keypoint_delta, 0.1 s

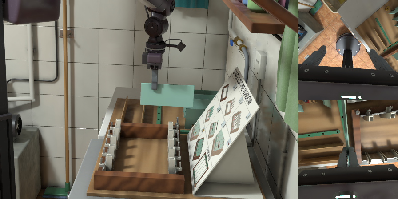R 37 477 1580, 1 100 0, -7 0 -100, 4. L -143 190 2022, 0 100 0, 68 0 -74, 110. Base. Camera 669, 1 32 95, 100 -4 0

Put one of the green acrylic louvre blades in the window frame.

R478500442501499496503499505 L500500500 B500500500
